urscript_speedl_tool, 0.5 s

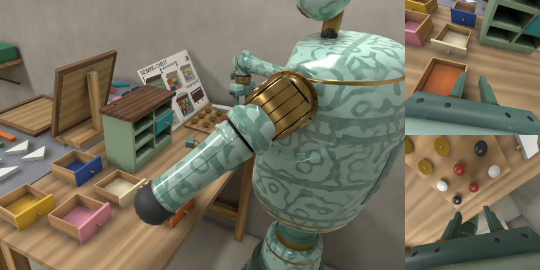R 200 598 1293, 5 99 -13, 81 3 59, 50. L -41 629 843, -65 66 37, 49 0 87, 30. Base. Camera 716, 2 49 87, 100 -5 0

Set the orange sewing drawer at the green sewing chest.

speedl(in_tool([0.000, 0.000, 0.000, 0.00, 0.00, 0.00]), a=5) # right
rq_move(139) # right
speedl(in_tool([-0.020, -0.029, -0.014, -0.01, 0.00, 0.01]), a=5) # left
rq_move(184) # left
set_base([0.000, 0.000, 0.000])
